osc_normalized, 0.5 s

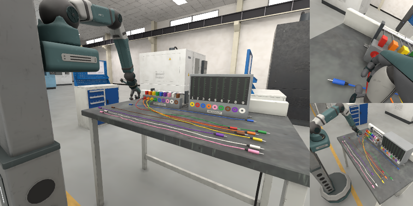R 657 226 48, -1 30 -96, 100 -7 -4, 12, tips 17 28 106, 17 66 108, 7 44 74. Base. Camera -201 -573 260, 81 56 -20, 57 -82 0

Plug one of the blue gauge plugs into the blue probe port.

[-0.015, 0.065, -0.056, -0.044, -0.053, 0.100, 0.75, 0.000, 0.000, 0.000, 0.000, 0.000, 0.000, 0.000, 0.000, 0.000, 0.000, 0.000, 0.000]
